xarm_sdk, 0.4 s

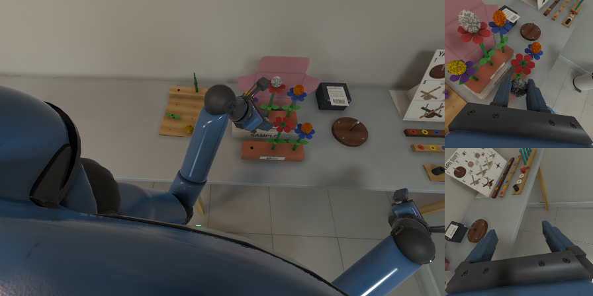R 454 -432 962, 71 -41 -57, -65 -70 -30, 94. L 514 58 1061, 50 -47 -73, -69 -73 0, 33. Base. Camera 91 25 1604, 45 19 -87, 39 -92 0
right.set_servo_cartesian([453.8, -431.7, 961.6, -152.1, -49.5, -64.8])
right.set_gripper_position(850)
left.set_servo_cartesian([514.4, 58.5, 1060.6, -179.9, -42.9, -43.4])
left.set_gripper_position(297)
base.move(0.0, 0.0, 0.0)

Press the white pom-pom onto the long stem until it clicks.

right.set_servo_cartesian([453.7, -431.4, 961.8, -152.1, -49.5, -64.8])
left.set_servo_cartesian([526.5, 37.5, 1062.2, -179.9, -42.9, -44.9])
left.set_gripper_position(0)
